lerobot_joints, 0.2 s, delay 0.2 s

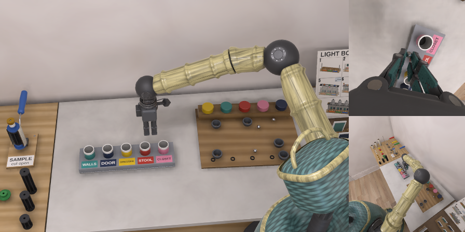R joints 120 14 50 85 -54 -66 -7, 819 11 122, -1 0 -100, -86 51 1, 15. Torso joints 550. Base. Camera -207 633 1551, 54 -39 -75, -59 -81 0
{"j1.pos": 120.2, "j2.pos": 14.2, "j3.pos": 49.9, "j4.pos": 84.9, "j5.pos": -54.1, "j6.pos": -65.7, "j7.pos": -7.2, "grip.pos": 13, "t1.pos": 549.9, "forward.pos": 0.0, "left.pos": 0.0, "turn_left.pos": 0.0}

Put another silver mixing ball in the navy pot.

{"j1.pos": 116.0, "j2.pos": 4.4, "j3.pos": 52.6, "j4.pos": 72.3, "j5.pos": -51.7, "j6.pos": -68.7, "j7.pos": -7.5, "grip.pos": 11, "t1.pos": 550.7, "forward.pos": 0.1, "left.pos": 0.0, "turn_left.pos": 0.0}
